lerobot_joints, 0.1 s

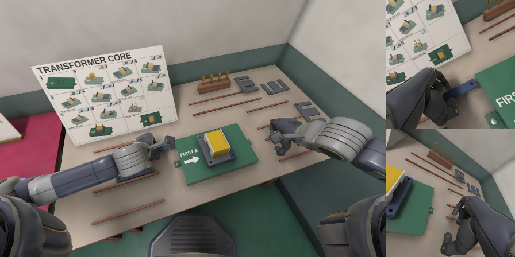R joints 89 86 -101 133 50 -60 54, 381 -271 113, 0 0 -100, 100 0 0, 28, tips 16 17 107, 16 76 108, 6 44 74, -10 40 66, -21 40 59. L joints 63 54 -115 125 10 -83 95, 396 139 22, 7 -20 -98, -93 -36 1, 8, tips 18 -30 107, 18 -62 108, 7 -45 62, -10 -43 56, -22 -42 51. Torso joints 521. Base. Head 0 55. Camera 104 -1 591, 57 0 -82, 0 -100 0
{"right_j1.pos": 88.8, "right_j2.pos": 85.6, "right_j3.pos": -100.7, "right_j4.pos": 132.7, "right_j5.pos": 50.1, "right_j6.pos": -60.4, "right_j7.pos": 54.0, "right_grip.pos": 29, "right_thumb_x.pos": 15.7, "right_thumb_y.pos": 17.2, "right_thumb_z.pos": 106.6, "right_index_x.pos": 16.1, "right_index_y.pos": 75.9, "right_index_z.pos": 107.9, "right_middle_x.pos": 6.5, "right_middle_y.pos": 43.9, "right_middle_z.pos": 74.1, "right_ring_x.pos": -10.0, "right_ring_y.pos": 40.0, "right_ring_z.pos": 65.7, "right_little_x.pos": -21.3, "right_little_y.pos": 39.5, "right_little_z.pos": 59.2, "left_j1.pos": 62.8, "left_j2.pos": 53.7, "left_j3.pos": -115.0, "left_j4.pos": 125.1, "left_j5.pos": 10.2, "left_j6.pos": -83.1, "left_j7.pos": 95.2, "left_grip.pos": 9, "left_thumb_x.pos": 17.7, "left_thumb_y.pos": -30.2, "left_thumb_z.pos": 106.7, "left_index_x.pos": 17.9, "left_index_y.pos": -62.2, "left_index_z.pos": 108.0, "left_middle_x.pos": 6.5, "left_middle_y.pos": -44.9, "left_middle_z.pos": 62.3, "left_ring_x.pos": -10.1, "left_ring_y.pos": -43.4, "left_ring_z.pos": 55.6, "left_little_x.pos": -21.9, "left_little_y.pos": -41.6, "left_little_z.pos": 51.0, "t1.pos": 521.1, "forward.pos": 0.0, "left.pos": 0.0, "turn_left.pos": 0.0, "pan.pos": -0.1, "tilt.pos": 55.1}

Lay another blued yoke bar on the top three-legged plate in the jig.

{"right_j1.pos": 88.9, "right_j2.pos": 85.6, "right_j3.pos": -100.7, "right_j4.pos": 132.7, "right_j5.pos": 50.0, "right_j6.pos": -60.3, "right_j7.pos": 54.0, "right_grip.pos": 28, "right_thumb_x.pos": 15.9, "right_thumb_y.pos": 17.9, "right_thumb_z.pos": 107.3, "right_index_x.pos": 16.0, "right_index_y.pos": 75.9, "right_index_z.pos": 107.9, "right_middle_x.pos": 6.5, "right_middle_y.pos": 43.9, "right_middle_z.pos": 74.2, "right_ring_x.pos": -10.0, "right_ring_y.pos": 40.2, "right_ring_z.pos": 65.4, "right_little_x.pos": -21.0, "right_little_y.pos": 39.6, "right_little_z.pos": 59.3, "left_j1.pos": 61.9, "left_j2.pos": 54.9, "left_j3.pos": -112.9, "left_j4.pos": 126.0, "left_j5.pos": 12.7, "left_j6.pos": -82.8, "left_j7.pos": 92.9, "left_grip.pos": 0, "left_thumb_x.pos": 17.7, "left_thumb_y.pos": -36.8, "left_thumb_z.pos": 103.2, "left_index_x.pos": 19.3, "left_index_y.pos": -54.0, "left_index_z.pos": 103.8, "left_middle_x.pos": 6.5, "left_middle_y.pos": -44.9, "left_middle_z.pos": 62.2, "left_ring_x.pos": -10.3, "left_ring_y.pos": -43.7, "left_ring_z.pos": 55.4, "left_little_x.pos": -21.5, "left_little_y.pos": -41.6, "left_little_z.pos": 51.0, "t1.pos": 521.2, "forward.pos": 0.0, "left.pos": -0.2, "turn_left.pos": 0.0, "pan.pos": -0.1, "tilt.pos": 55.1}
